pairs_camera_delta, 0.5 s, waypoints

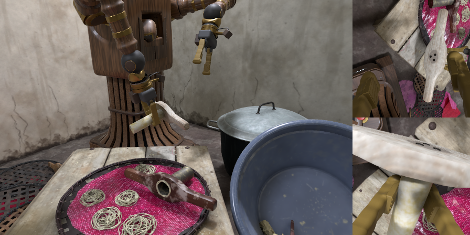R -79 5 872, 24 82 51, 52 33 -78, 26. L 95 -187 927, -21 97 -15, -41 -23 -88, 88. Camera 435, -4 -94 -34

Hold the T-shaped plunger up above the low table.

R: position x=+65 y=-47 z=-34 rotation rx=+4.9 ry=-18.9 rz=-13.9 grip=-26 | L: position x=-26 y=+33 z=-30 rotation rx=-17.3 ry=-5.7 rz=+9.1
